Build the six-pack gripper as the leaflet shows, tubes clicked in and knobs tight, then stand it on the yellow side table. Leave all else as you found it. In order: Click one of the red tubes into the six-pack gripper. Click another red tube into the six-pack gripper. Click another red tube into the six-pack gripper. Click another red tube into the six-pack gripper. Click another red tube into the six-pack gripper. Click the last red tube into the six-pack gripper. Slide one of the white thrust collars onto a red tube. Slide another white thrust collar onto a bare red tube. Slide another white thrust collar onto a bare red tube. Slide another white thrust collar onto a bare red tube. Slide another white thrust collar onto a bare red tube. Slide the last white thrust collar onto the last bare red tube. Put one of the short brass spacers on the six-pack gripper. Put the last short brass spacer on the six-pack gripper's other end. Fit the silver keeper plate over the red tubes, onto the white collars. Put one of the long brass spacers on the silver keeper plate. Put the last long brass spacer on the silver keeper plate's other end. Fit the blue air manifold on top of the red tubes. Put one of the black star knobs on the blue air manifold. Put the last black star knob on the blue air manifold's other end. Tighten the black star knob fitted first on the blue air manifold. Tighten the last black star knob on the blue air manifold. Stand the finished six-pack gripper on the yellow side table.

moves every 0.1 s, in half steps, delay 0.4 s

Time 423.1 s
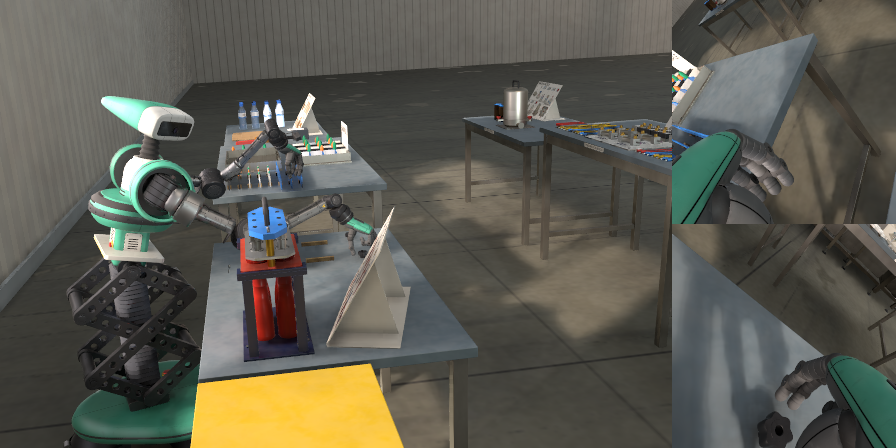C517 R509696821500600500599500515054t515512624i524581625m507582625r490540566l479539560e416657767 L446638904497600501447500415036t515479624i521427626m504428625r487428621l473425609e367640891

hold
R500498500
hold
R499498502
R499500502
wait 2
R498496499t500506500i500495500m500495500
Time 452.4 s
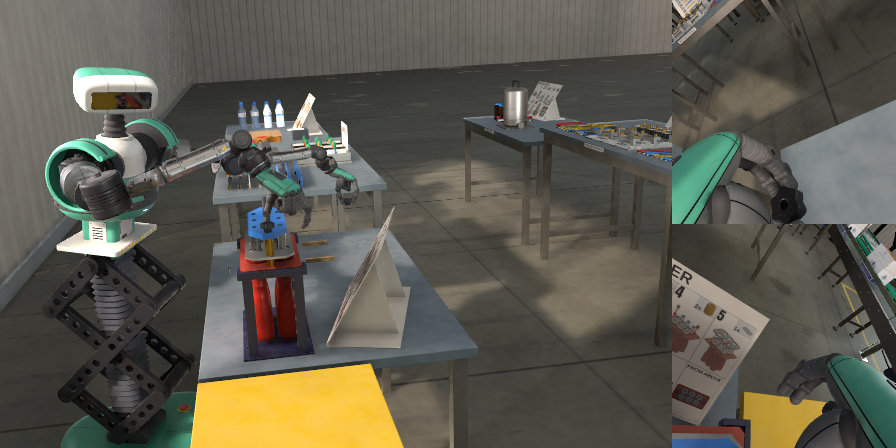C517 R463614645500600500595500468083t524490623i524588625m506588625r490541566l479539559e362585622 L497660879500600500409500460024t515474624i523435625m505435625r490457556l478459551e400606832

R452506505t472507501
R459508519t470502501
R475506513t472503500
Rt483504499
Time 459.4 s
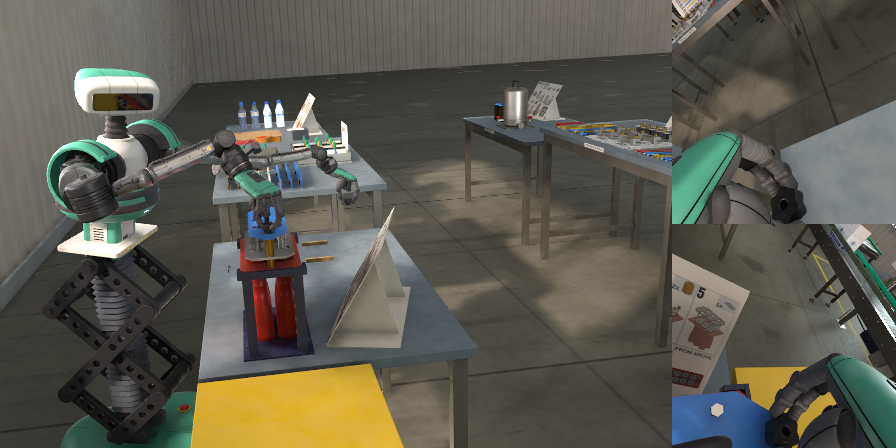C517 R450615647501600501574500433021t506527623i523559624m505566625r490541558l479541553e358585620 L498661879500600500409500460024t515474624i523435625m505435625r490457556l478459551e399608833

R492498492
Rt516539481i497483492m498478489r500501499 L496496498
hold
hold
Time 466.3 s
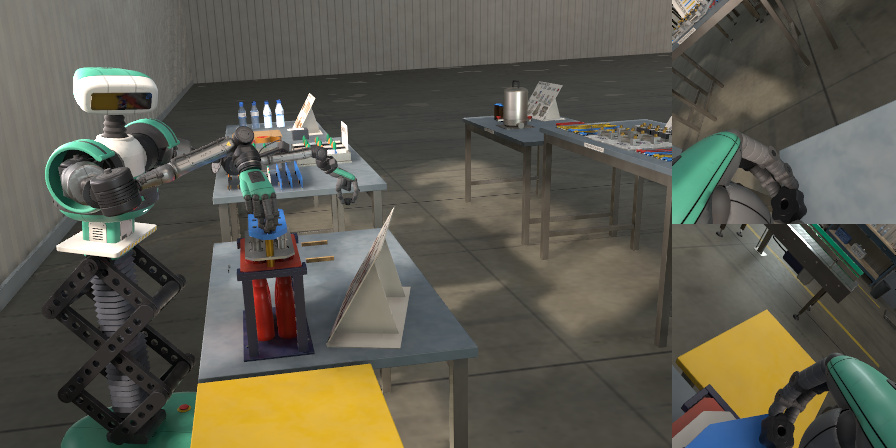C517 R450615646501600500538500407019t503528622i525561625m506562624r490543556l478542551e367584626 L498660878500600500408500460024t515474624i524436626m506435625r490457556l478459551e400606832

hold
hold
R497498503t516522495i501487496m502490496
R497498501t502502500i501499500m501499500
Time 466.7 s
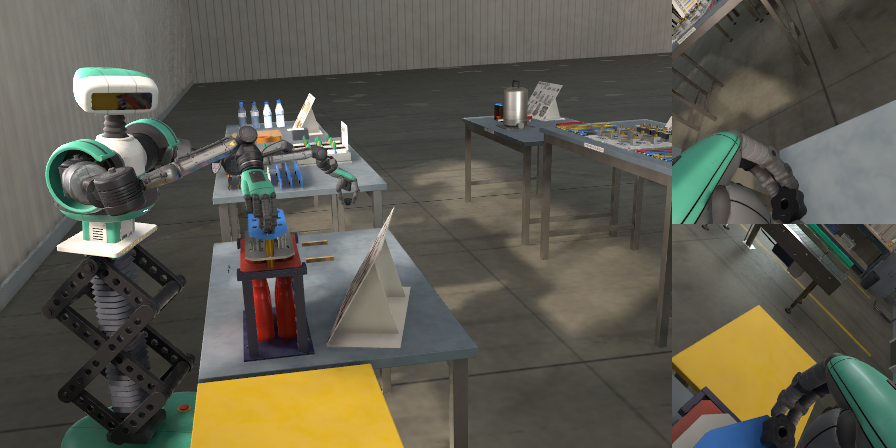C517 R450615646501600500535499406020t502528622i521562625m504562624r490543556l478542551e368584626 L498660878500600500409500460024t515474624i524436626m506435625r490457556l478459551e400606832

R497500501t500499500i500501500m501501500
Rt500498500i499502500m500502500
Rt502498500i499502500m500502500
Rt502497500i499502500m500502500
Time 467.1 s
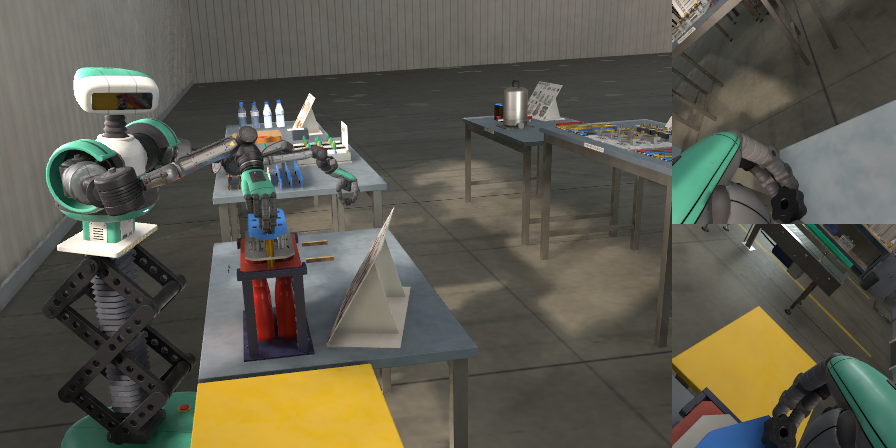C517 R450615646501600500535499406020t501527622i521562625m503562624r490543556l478542551e368584626 L498660879500600500409500460024t515474624i524436626m506435625r490457556l478459551e400606832

Rt507492501i500508500m501509500r500498502l500499501
R500498500502492501500t511488502i501514499m502513500r500498506l500500503
R500500500502456501500t511492502i503513499m503510500r500500505l500499504
R500500500500414500500t507497502i503506500r500499503l501497504e436500457 Lt502478494i498511496m500511495
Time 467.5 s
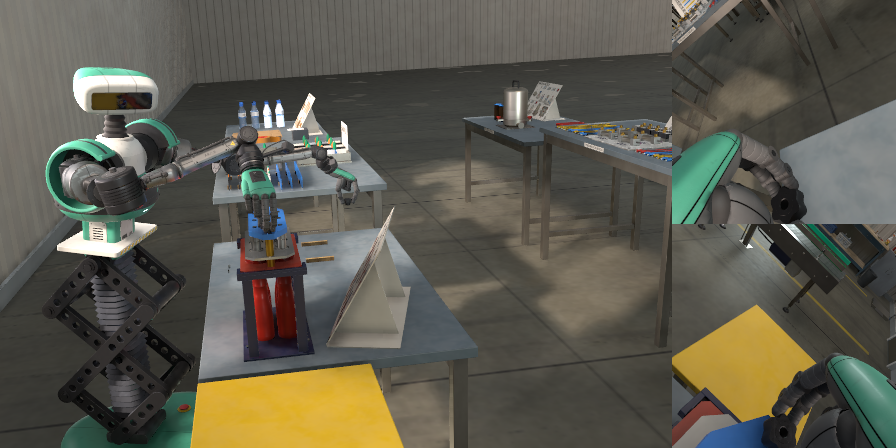C517 R450615646501600500533499406025t500525622i521565626m503564625r490543556l478542551e368584627 L498660879500600500409500460024t515474624i524436626m506435625r490457556l478459551e400606832

R498500499499390502500t504501500i502500500r500500502l501498505
R496498498500382500500t502502500r500500502
R498500499500382500500m500501501r500500502
R500500500501382498500r500500502l500500502
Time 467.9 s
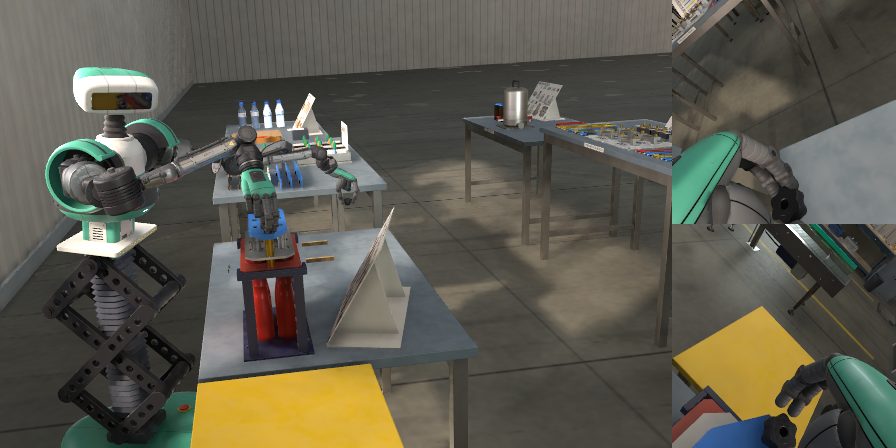C517 R450615646500600500543500410047t510515624i522578625m505576625r490541560l478541554e367584625 L498660879500600500409500460024t515474624i524436626m506435625r490457556l478459551e400606832

R502498501501382498500r500500502
R500498500503382499500r500500502e491504496
R500498500502382501500
R500496500503382499500r500499501
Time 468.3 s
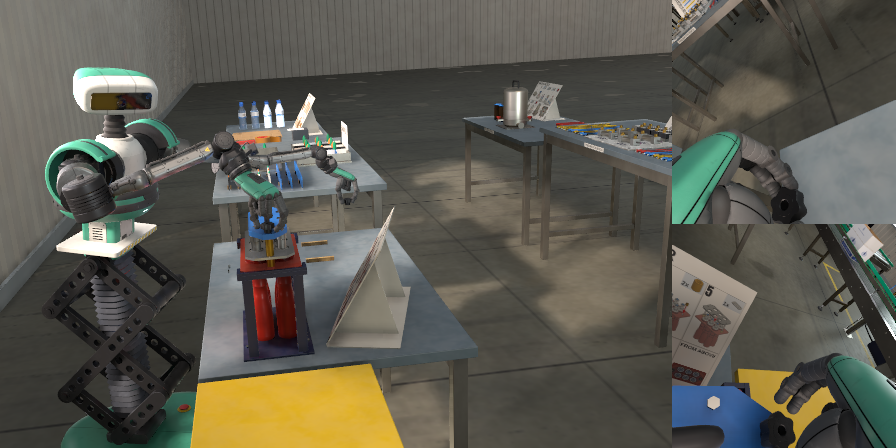C517 R450615646499600500594501465046t514516624i524578625m506577625r490541563l479539558e352586617 L497660879500600500409500460024t515475624i523436625m506436625r490457556l478459551e400606832

R502498501503382499500t501500500
R500498500503390499500
R499500502503426499500
hold
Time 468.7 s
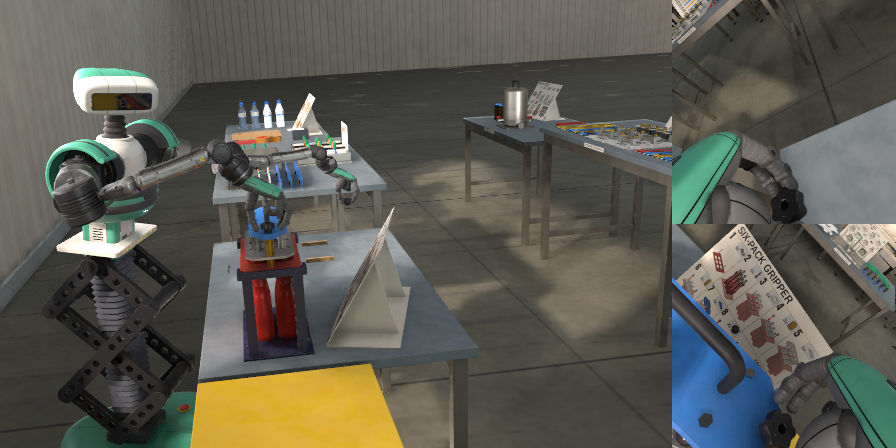C517 R450615646499600499590501543046t514517624i524578625m506578626r490541565l478539560e350587616 L497660879500600500409500460024t515475624i523436625m506436625r490457556l478459551e400607832

R498500499500494500500
R498498499
hold
R499498502t500504500i500496500m501494499
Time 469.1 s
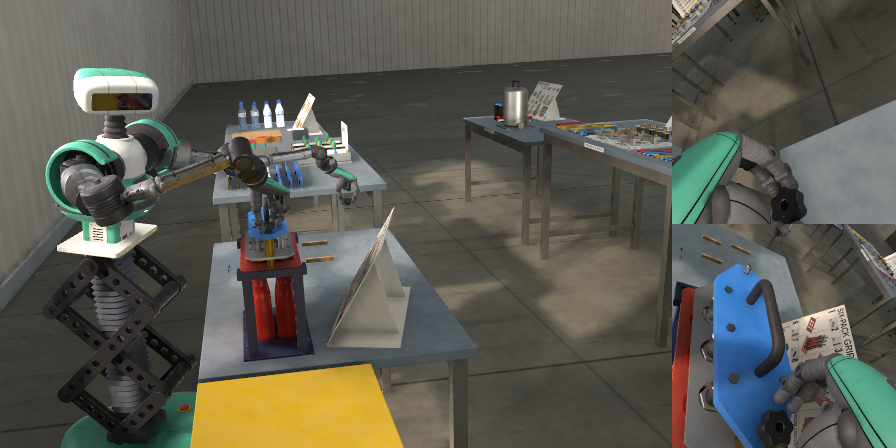C517 R450615646501600501541499591046t515517624i524578625m506578626r490540566l478539560e363588622 L498660879500600500409500460024t515475624i523436625m506436625r490457556l478459551e400607832

R497496501
R496494500t500504500i500496500
Rt500503500i500496500m500495500
Rt500503500i500496500
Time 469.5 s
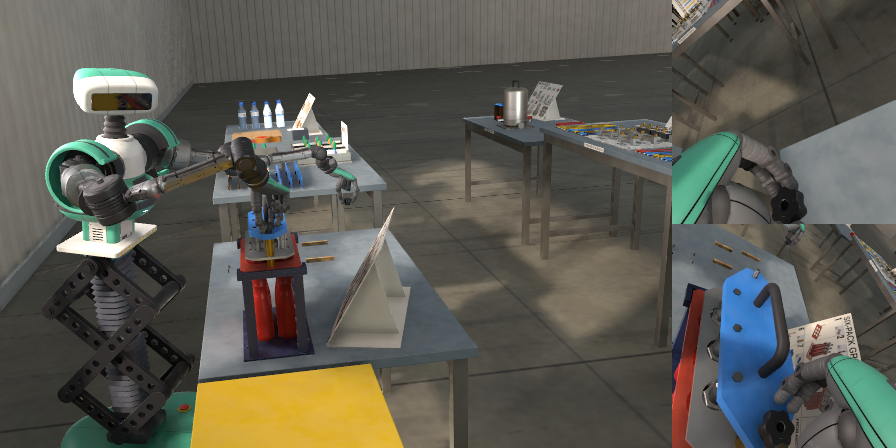C517 R450615646501600501539499592046t515517624i524578625m506578626r490540566l478539560e363588623 L497660879500600500409500460024t515475624i523436625m506436625r490457556l478459551e400607832

Rt500503500i500496500m500496500
Rt500503500i500496500m500496500
Rt500504500i500496500m500496500
Rt500499500i500496500m500496500 Lt503477493i498510497m500510496
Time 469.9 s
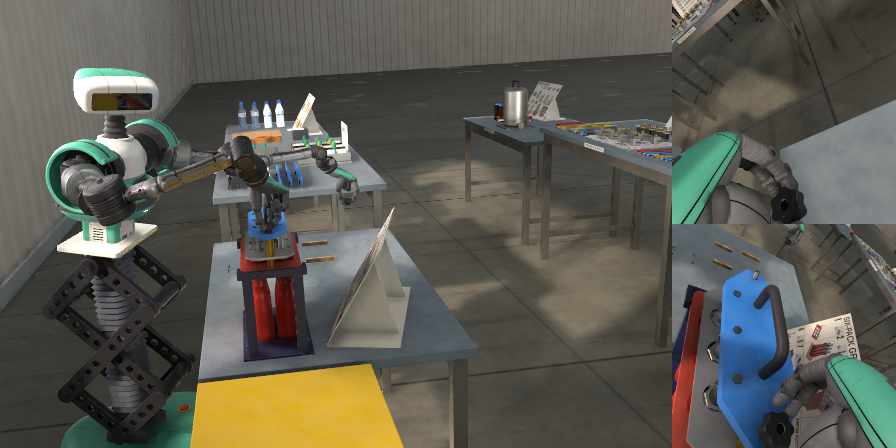C517 R449614646501600501539499592037t515521624i524573625m507571625r490540566l478539560e363588623 L497660879500600500409500460024t515475624i523436625m506436625r490457556l478459551e400607832

Ri500496500m500501500
R500500500499524502500i500496500m500501500
R500502500499570502500t500502500i500501500m500499500e442494468
R498500499500606500500t501517496i499495498m499492497r500500499l501500498
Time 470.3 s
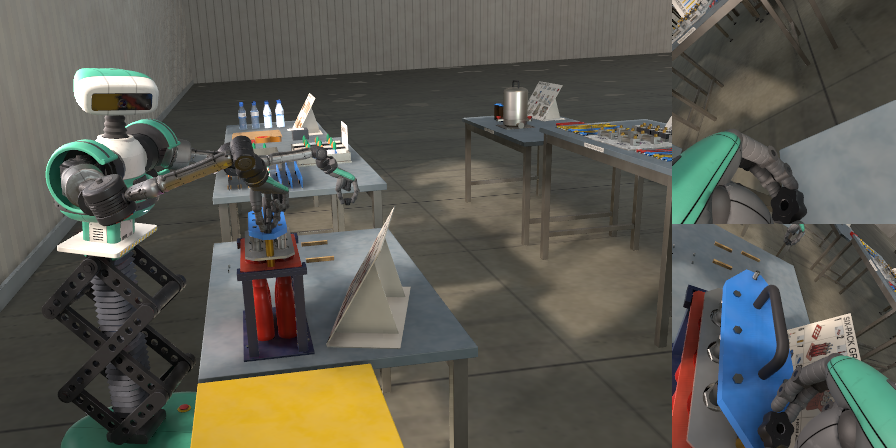C517 R449614646501600501539499592029t515523624i524567625m507566625r490540566l478539560e363588623 L497660879500600500409500460024t515475624i523436625m506436625r490457556l478459551e400607832

R496500498499616497500t502528492i498489496m499486495r500500497
R499498497500596496500t504536486i497481494m499482492l501500497
R502498496502556496500t508537484i497480493m499478490r500500497l501500497
Rt512537484i497483493m498477489r500500497
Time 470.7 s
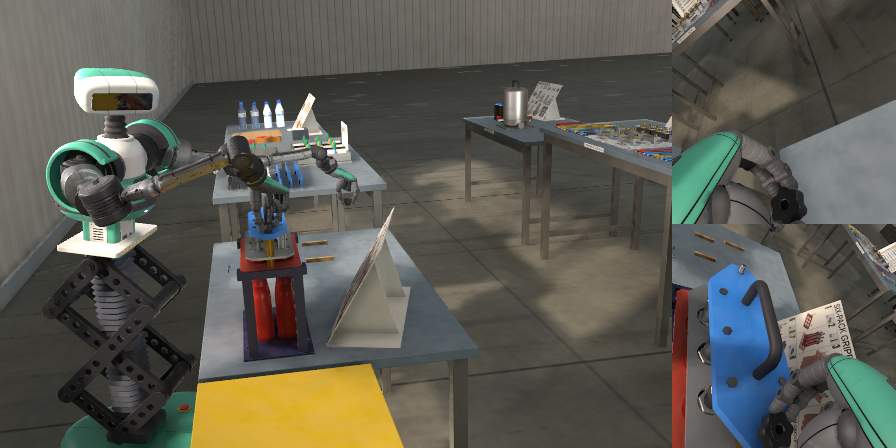C517 R450615646499600500564501577030t515522624i524566625m507566625r490540566l478539560e354587618 L498661879500600500409500460024t515475624i523436625m506436625r490457556l478459551e400606832

Rt515538484i497485494r500500497l501500498
Rr500500497l500500498
R501498492498506499500t516538483l500500498
R502498490499538502500t517538483r500501497l500500498
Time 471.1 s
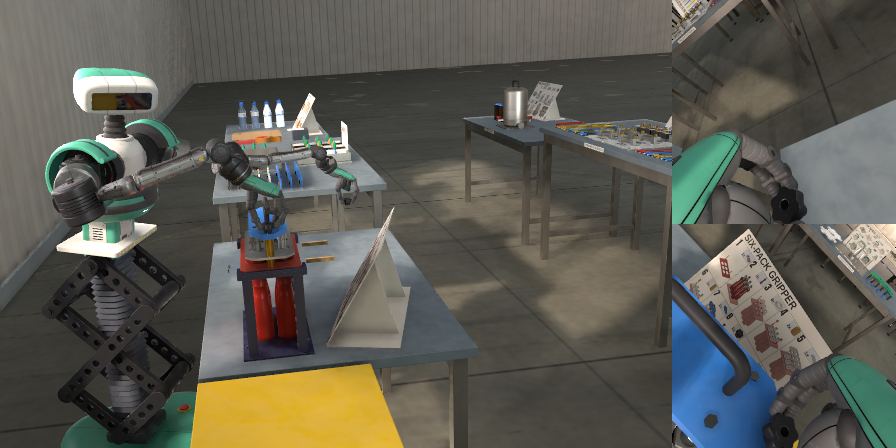C517 R449615647501600501594499534023t507526623i524562624m508566625r490540562l479539556e348587615 L497660879500600500409500460024t515475624i523436625m506436625r490457556l478459551e400607832

R502498490499570502500
R501498494500562500500i498483494l500501498
R499496497499532497500t516536483i497482493m500483491r500501499
Rt519536483
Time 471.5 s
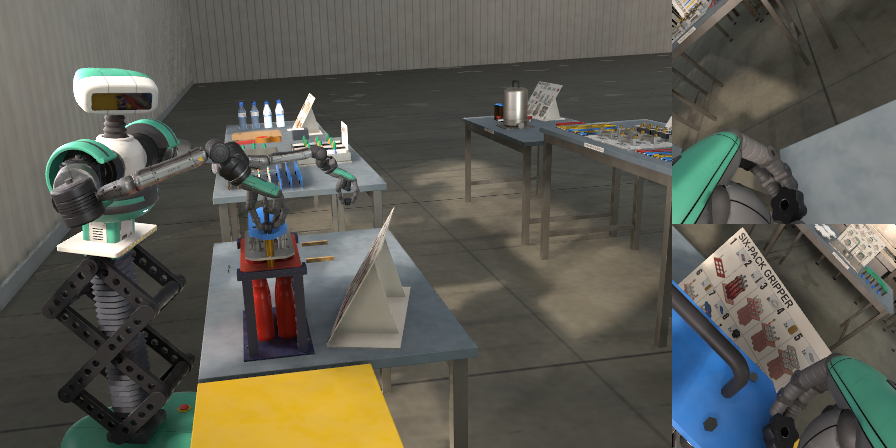C517 R449615647501600500595499532023t507527623i523563624m507567625r490540559l479539554e348587615 L497660879500600500409500460024t515475624i523436625m506436625r490457556l478459551e400607832

hold
Rt520536483i496482493m499482491r499501499l500501499
R500498500499520502500
R500498500499558502500t521537483r499501499e518488508
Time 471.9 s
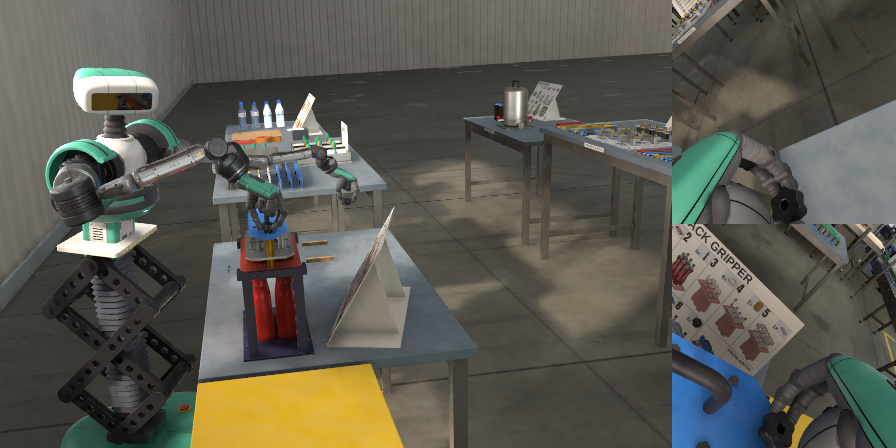C517 R450615646501600500600499500019t507529622i525563624m506563624r490541557l479540552e347586615 L498660879500600500409500460024t515475624i523436625m506436625r490457556l478459551e400607832

R501496498500572500500 Le500496500
R499496497501550498500
hold
hold
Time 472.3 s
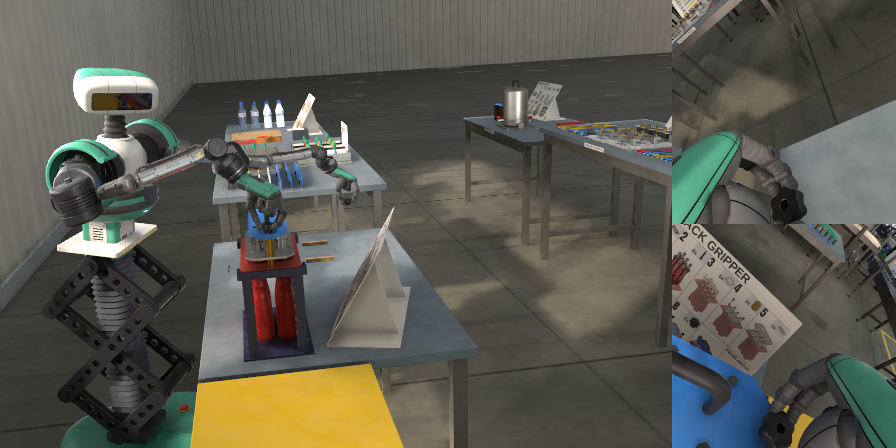C517 R450615646500600500600500493019t506529622i525563624m505563624r490542556l478541551e349586616 L497660879500600500409500460024t515475624i523436625m506436625r490457556l478459551e400606832

hold
Rt522531489i496486495m500485493r500501500l500501500
Rt510512498i498495498m500494498
Rt500499500i500501500m499500500r500499500l500499500
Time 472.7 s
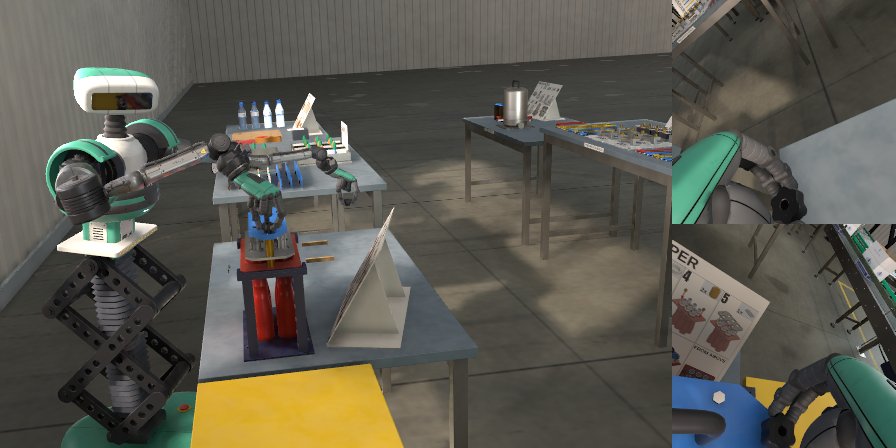C517 R450615646501600501594499467017t501530621i525561624m505563624r490542556l478541551e350586616 L498661879500600500409500460024t515475624i523436625m506436625r490457556l478459551e400606832

R497496497t500498500m499501500r500499500l500499500
Rt501498500i500502500m500501500
Rt501498500i500502500m500502500
Rt503494501i499504500m500505500r500500501l501500501
R497500501499500502500t508489502i500511500m500511500r500500503l501500503
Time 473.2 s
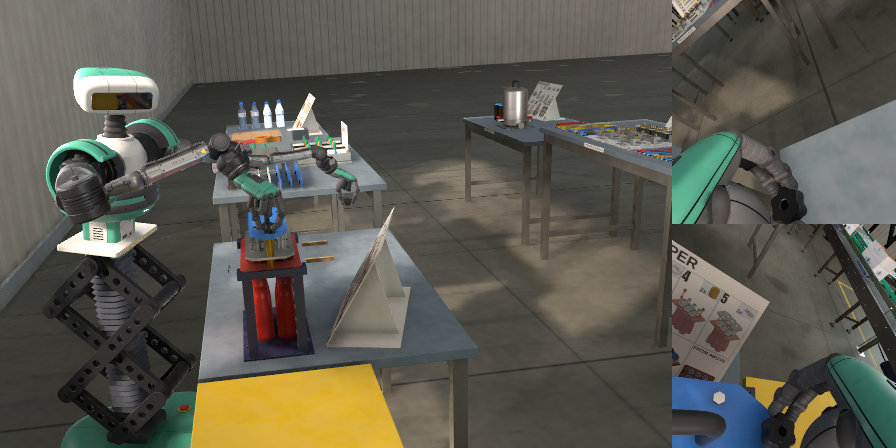C517 R450615646501600501594499466020t499529621i525563624m505564625r490542556l478541551e351585616 L498661879500600500409500460024t515475624i523436625m506436625r490457556l478459551e400606832

Rt511489502i499514500m501510500r500499503l501499503
Rt510493502i498510500r500499507l501499505
Rt507497501i498503500r500499505l500499504
Rt504500501r500500504
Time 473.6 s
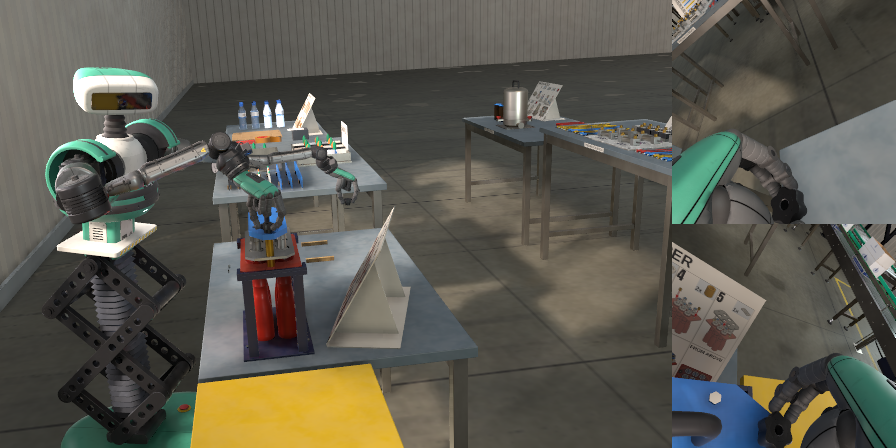C517 R450614646501600500593499464028t501525622i525567625m505568625r490542557l478541551e351585616 L498660879500600500408500460024t515475624i523436625m506436625r490457556l478459551e400606832

R500496500r500500502l500500502
R500470500r500500502
R500442500t501500500r500500502l501500502
R499446502
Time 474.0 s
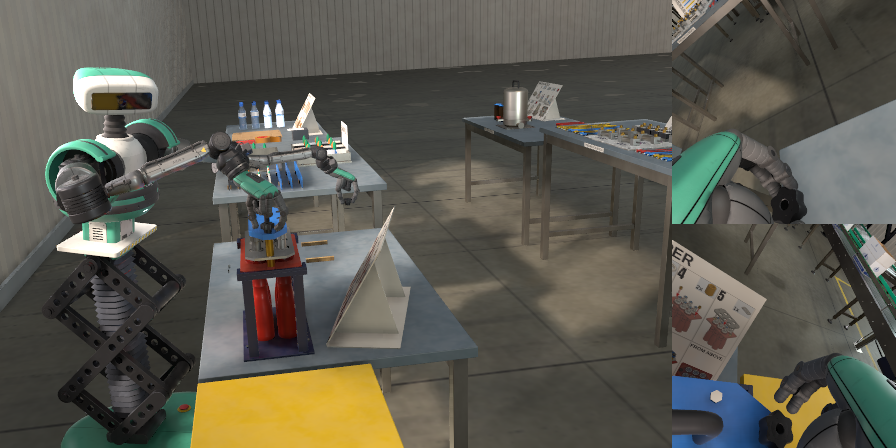C517 R450614646500600500594500465047t513516624i524578625m506577625r490540563l478539557e351585617 L498660879500600500409500460024t515475624i523436625m506436625r490457556l478459551e400606832

hold
R498496499
hold
hold
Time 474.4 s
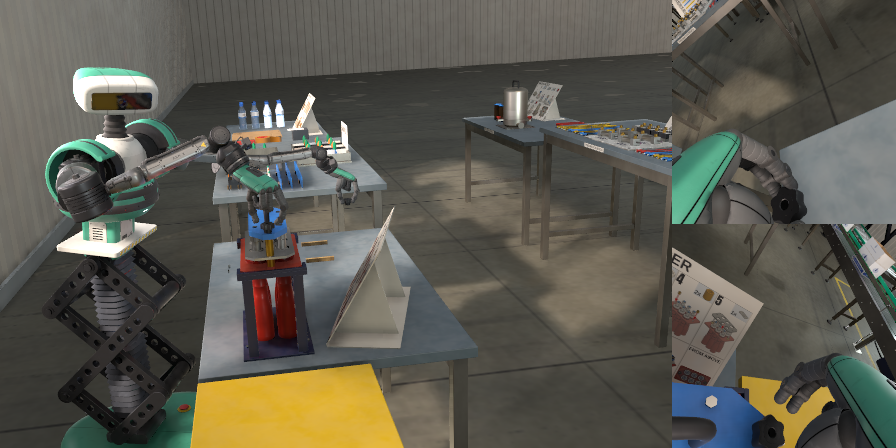C517 R450609646500600500594500465046t514516624i524578625m506577625r490540565l478539558e352584617 L498660879500600500409500460024t515475624i523436625m506436625r490457556l478459551e400606832

hold
L504494467
L506488431500502500500
R500500500 L506484402500506500500
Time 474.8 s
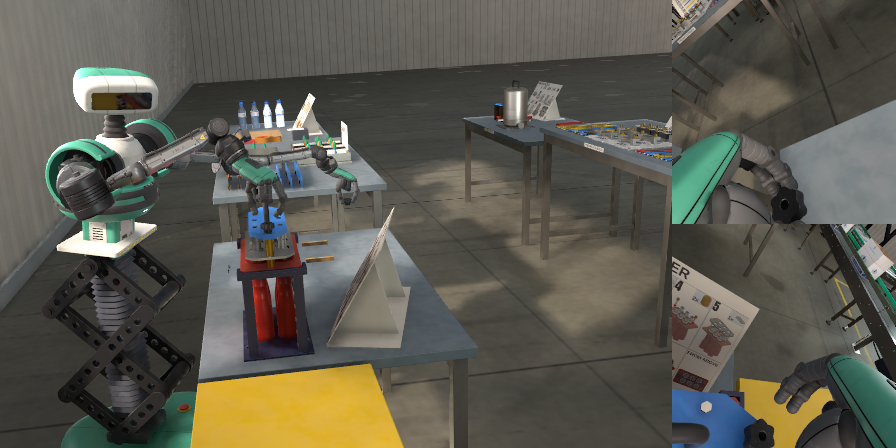C517 R450606646500600500594500465046t515516624i524578625m506577625r490540566l479539559e353583617 L497660879500600500409500460024t515475624i523436625m506436625r490457556l478459551e400606832

L507480396498506499500
L505480391497506501500
L504480388497506501500
L498478390499506502500
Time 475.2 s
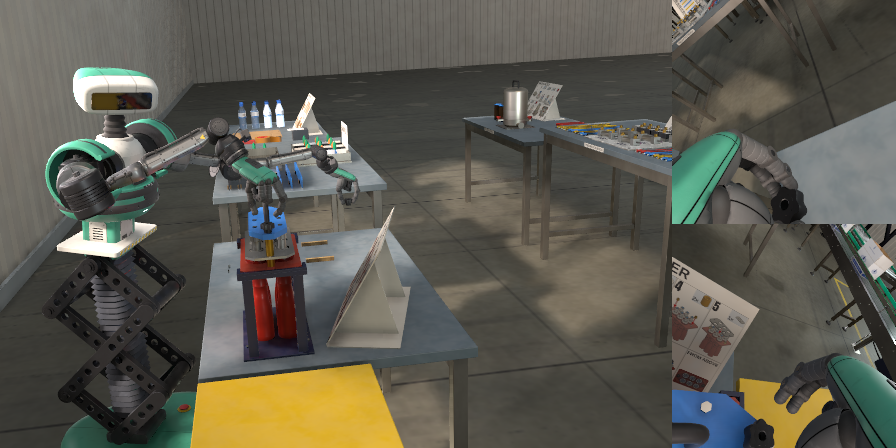C517 R450606646500600500594500465046t515516624i524578625m506577625r490541566l479539559e353583617 L498659870500600501408501460024t515475624i523436625m506436625r490457556l478459551e396616832

L491478391499506502500
L481476395499506502500
L472474396498506499500
L461472400498506499500
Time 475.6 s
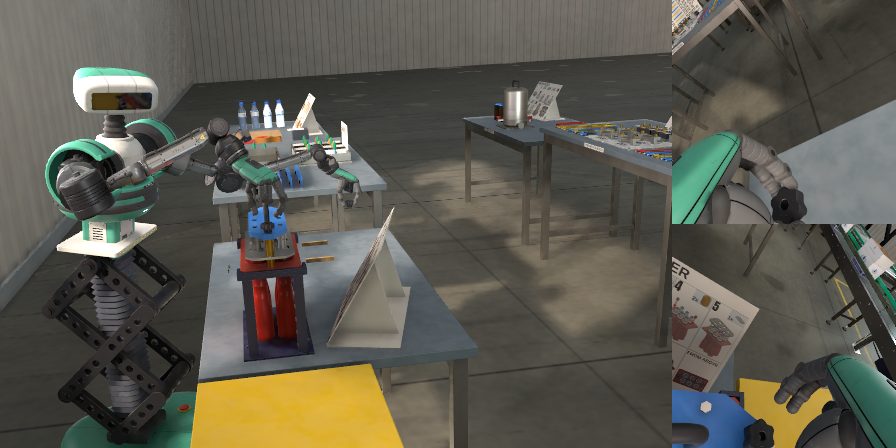C517 R450606646500600500594500465046t515516624i524578625m506577625r490540566l479539559e353583617 L499655852501600500407501464024t515475624i523436625m506436625r490457556l478459551e394621830

L452472405499508502500
L444472410499508502500e482522501
Re498494499 L438472413499506502500
L432472417499506502500
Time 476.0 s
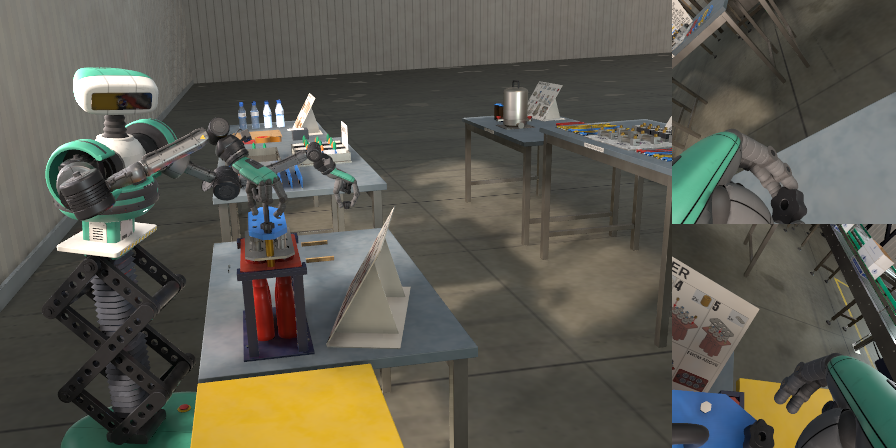C517 R450606646500600500594500465046t515516624i524578625m506577625r490541566l479539559e353583617 L496651831501600500406501467024t515475624i523436625m506436625r490457556l478459551e392628827

L428470420499506502500
L427470422499506502500t501478493m500509496
L427470422499506502500
L445478441
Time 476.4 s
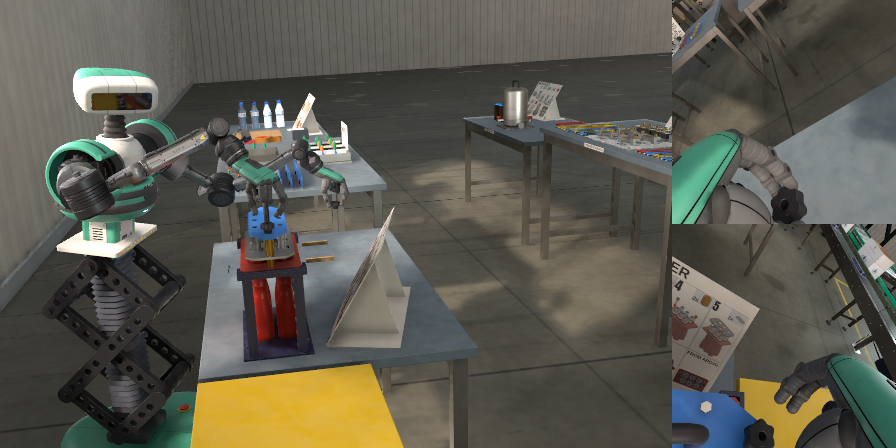C517 R450606646500600500594500465046t515516624i524578625m506577625r490540566l479539559e353583617 L486645812501600500404501471024t515475624i523436625m506436625r490457556l478459551e387633827

L472488470
hold
hold
hold
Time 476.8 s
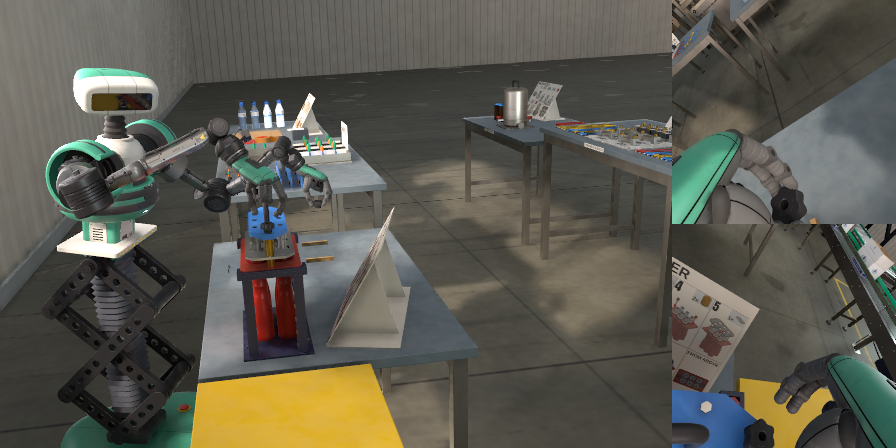C517 R450606646500600500594500465046t515516624i524578625m506577625r490541566l479539559e353582617 L470639795501600500403501476024t514474624i523436625m506435625r490457556l478459551e384638824

R500498500 L500498500
R498486499e503502503 L498486499e498490495
R497470501e506500507 L498470499e496476489
R497452501e507490510 L499452502e493460486
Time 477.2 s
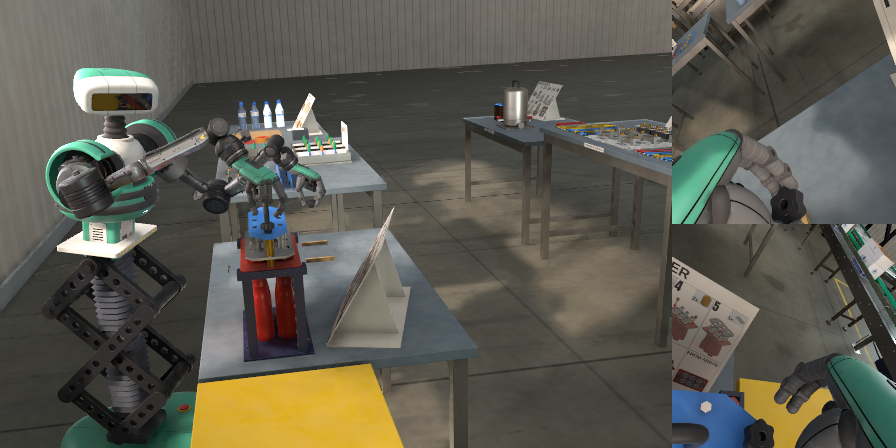C517 R450606646500600500594500465046t515516624i524578625m506577625r490540566l479539559e353582617 L468638793500600500403500476024t514474624i523436625m506435625r490457556l478459551e384638824

R497444501e508482512 L497444501e496452485
R497442501498500499500e508476512 L497442501t503478494i499510497m499510496e495450487
R500448500e506474511 L500448500e494452489
R500454500e506472511 L503454499e493454490
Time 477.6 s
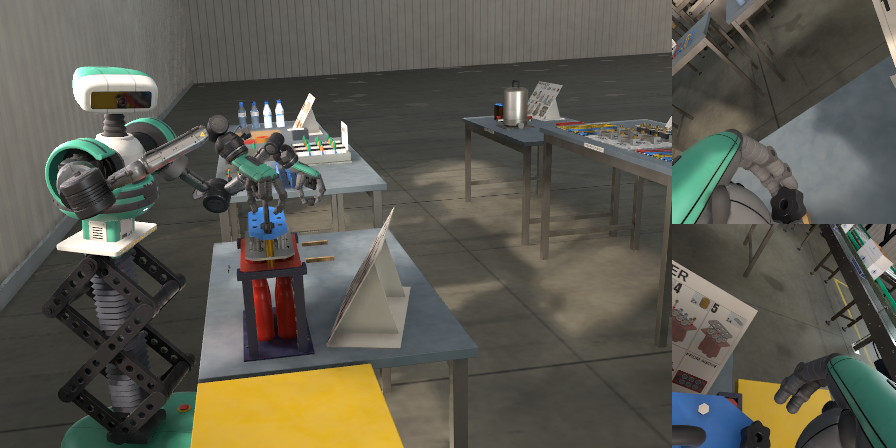C517 R450602646500600500594500465046t515516624i524578625m506577625r490540566l479539559e354582618 L468634793500600500403500476024t514474624i523436625m506435625r490457556l478459551e384634822

R503458499e504472511 L501458498e492456492
R500460500e504474511 L500458500e491458491
R500458500e506476511 L500458500e491458490
R500460500e507478514 L500458500e492458488
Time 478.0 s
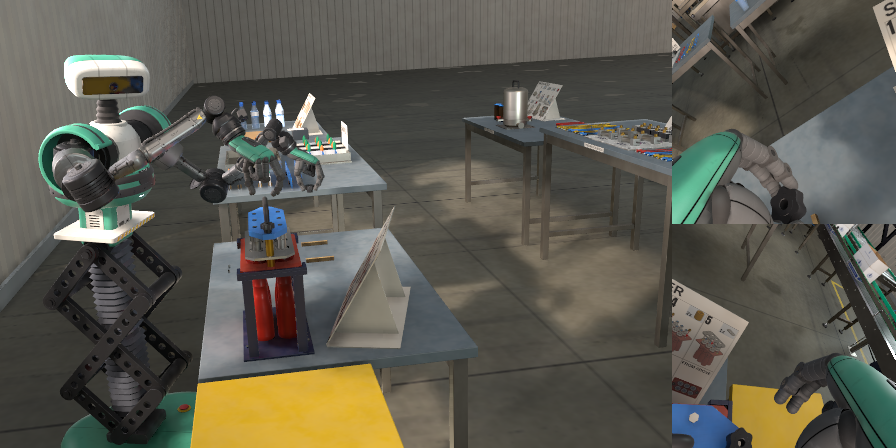C517 R449591646501600500594499465046t515516624i524578625m506577625r490540566l479539559e355577621 L468623793500600500403500476024t514474624i523436625m505435625r490457556l478459551e383623820

R502470501e505482513 L500470500e488462488
R502486501e505496513 L500486500e489476491
Re505506509 Le492492492
hold
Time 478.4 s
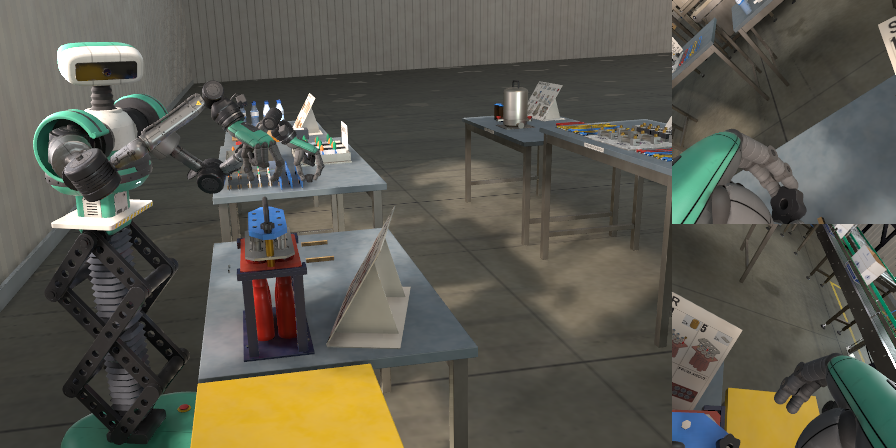C517 R449582646501600500594499465046t515516624i524578625m506577625r490540566l479539559e356572623 L468614793500600500403500476024t514474624i523436625m505435625r490457556l478459551e382615818

R500498500500500500500
R500496500
hold
L491496491497500497500
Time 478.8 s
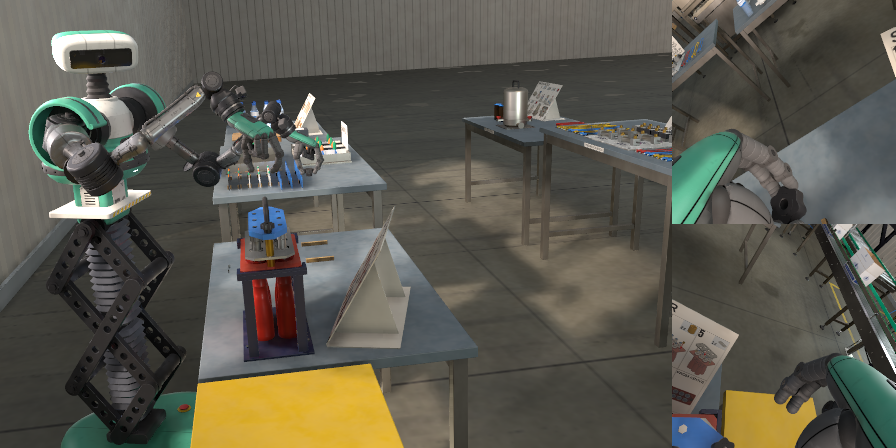C517 R449580646501600500594499465046t515516624i524578625m506577625r490540566l479539559e357572625 L468612793500600500403500476024t514474624i523436625m505435625r490457556l478459551e380612816

L470494463488500484500
L451494437479498473500
L440492423475498467500
L436490422473498466500
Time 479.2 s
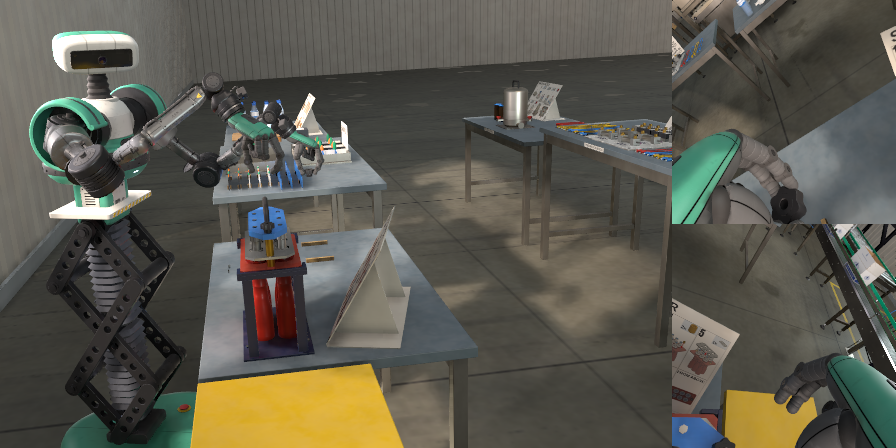C517 R450580646501600500594499465046t515516624i524578625m506577625r490540566l479539559e357572625 L468612793500600500403500476024t514474624i523436625m505435625r490457556l478459551e380612816

L434492416472498468500
L437494411474498469500
L441492402479498473500
L444490394485498480500
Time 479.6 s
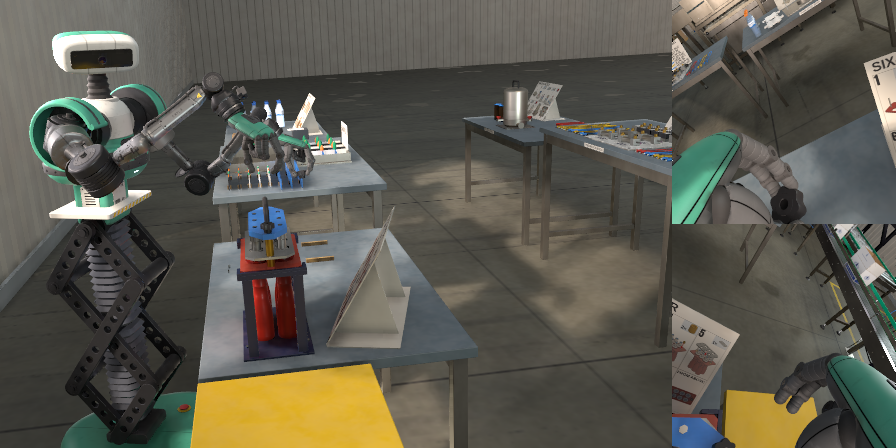C517 R450580646500600500594500465046t515516624i524578625m506577625r490540566l479539559e357572625 L459611780519597487405515474024t514474624i523436625m505435625r490457556l478459551e367622813

L452490387491498490500e502506466
L459490384496498498500e541492468
L471490382504498506500e580476463
L475488382509498515500e594464441
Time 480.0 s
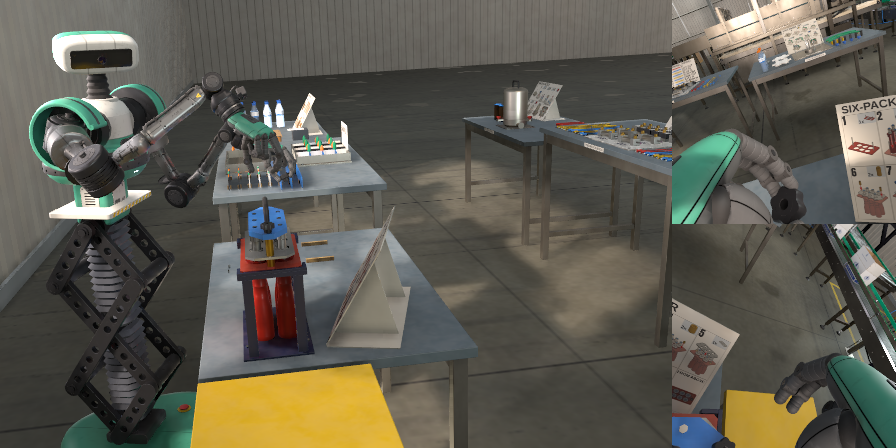C517 R450579646501600500594499465046t515516624i524578625m506577625r490540566l479539559e357572625 L448609761538588472410529469024t514474624i523436625m505435625r490457556l478459551e354629806

L480486382513498519500e587458412
L485484384516498522500e566454385
L496484395520500529500e562442385
L507482414522500534500e568424405
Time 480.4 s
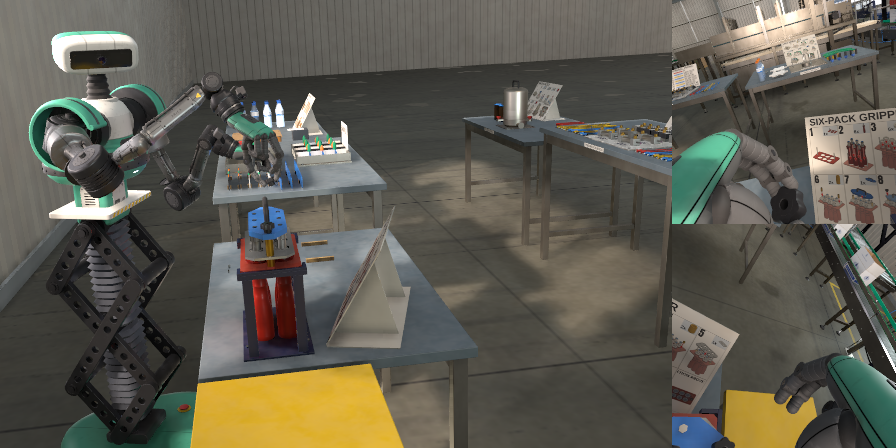C517 R450579646501600500594499465046t515516624i524578625m506577625r490540566l479539559e357572625 L440607738539588472411530467024t514474624i523436625m505435625r490457556l478459551e367625798

L516480433524498535500e541428398
L520488445523498532500e498446385
L513510455518500528500e481464409
L508526466513502519500e492476453
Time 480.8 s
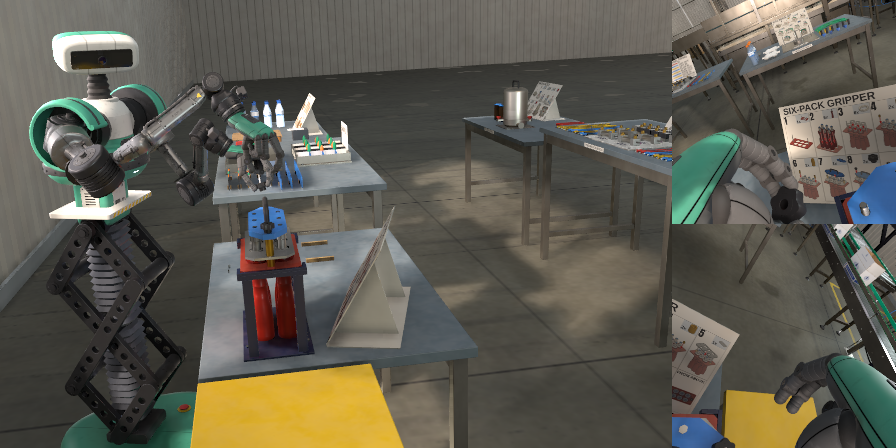C517 R450579646501600500594499465046t515516624i524578625m506577625r490540566l479539559e357572625 L438605716524596484407518468024t514474624i523436625m505435625r490457556l478459551e380614777

L505520485507500510500e502488486
hold
L501500503
L501500503
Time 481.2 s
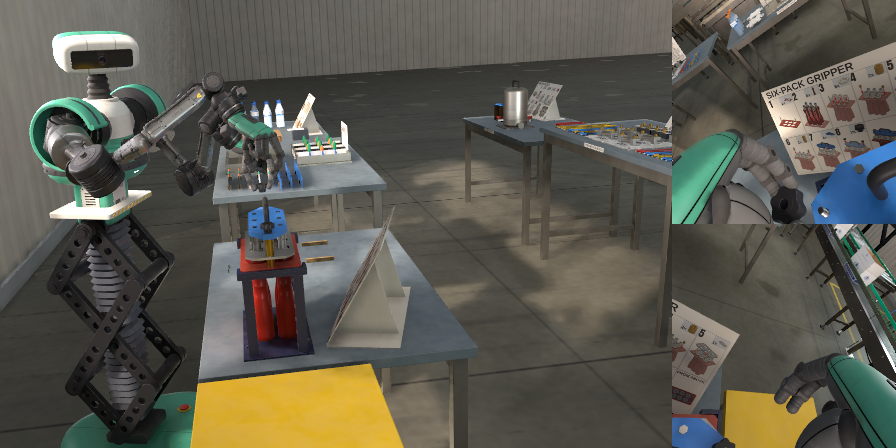C517 R450580646501600500594499465046t515516624i524578625m506577625r490540566l479539559e357572625 L440605706502600498405502468024t514474624i523436625m505435625r490457556l478459551e380604760

hold
hold
hold
L499498502i499511496
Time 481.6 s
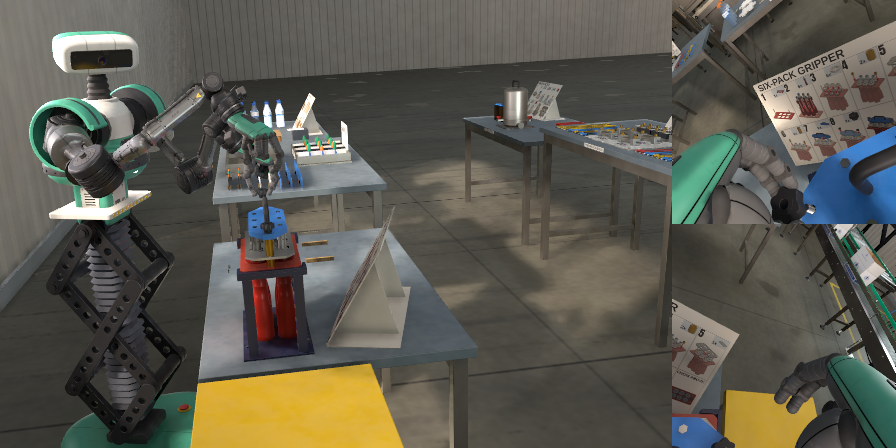C517 R450579646501600500594499465046t515516624i524578625m506577625r490540566l479539559e357572625 L440607705500600500405500469024t514474624i523436625m505435625r490457556l478459551e380604759

hold
hold
hold
L501508498
L503514497e503500508
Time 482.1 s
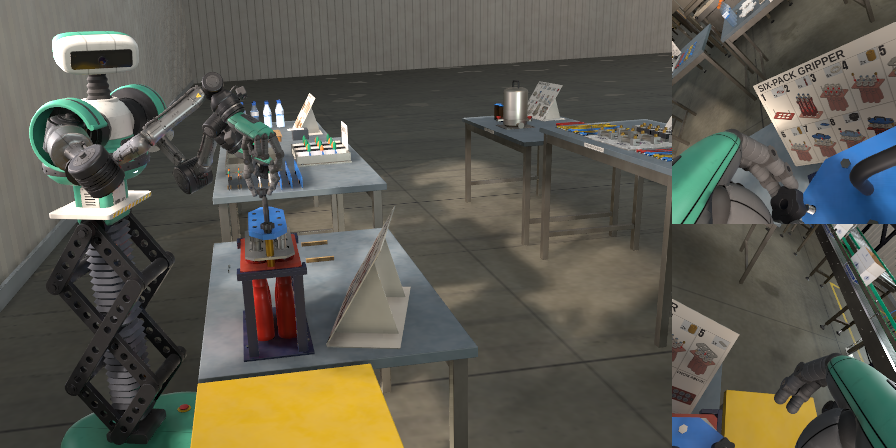C517 R450579646501600500594499465046t515516624i524578625m506577625r490540566l479539559e357572625 L440607705500600500405500469024t514474624i524436625m505435625r490457556l478459551e380604759

L506518496e508500512
L505516498e510498513
R500500500 L503516499e508502512
L501512498e506500511
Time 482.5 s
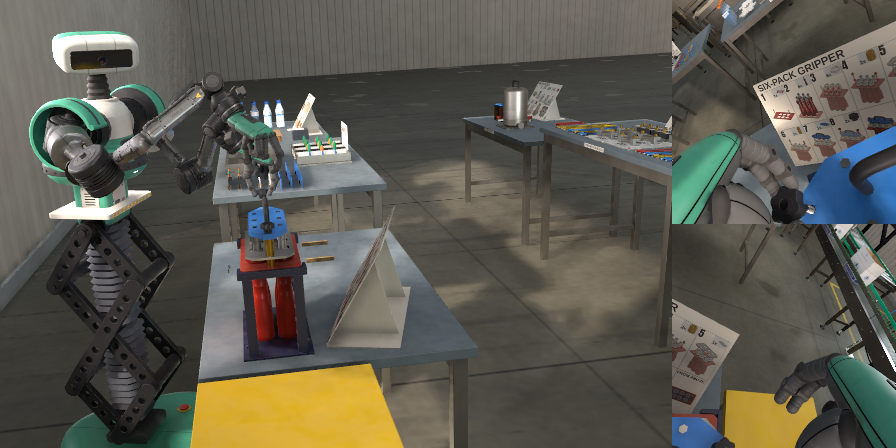C517 R450579646501600500594499465046t515516624i524578625m506577625r490540566l479539559e357572625 L441608705500600500405500469024t514474624i524436625m505435625r490457556l478459551e380604760

Le506500507
Lt504478494i498511497m501510497
L499500502
hold
